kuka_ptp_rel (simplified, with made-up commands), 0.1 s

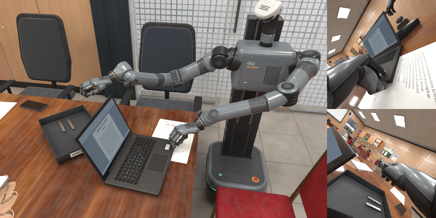R joints -10 52 45 87 26 -46 22, 398 -842 185, 36 -41 -83, 52 -66 55, 0, tips 67 95 79, 27 81 105, 6 85 111, -16 79 105. L joints 87 -9 -84 51 -136 21 -133, 472 -405 25, 22 -37 -90, -44 79 -43, 15, tips 16 -30 124, 25 -63 125, 6 -60 123, -14 -64 121. Torso joints 545. Camera 1390 -298 874, -81 -14 -57, -17 98 0

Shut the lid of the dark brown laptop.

R: PTP_REL {A1 2.45, A2 -0.14, A3 -0.86, A4 0.79, A5 -5.81, A6 -3.06, A7 4.40}
L: PTP_REL {A1 -0.01, A2 -0.32, A3 -0.16, A4 -0.55, A5 0.29, A6 -0.25, A7 -0.24}
L: GRIP(15.7)
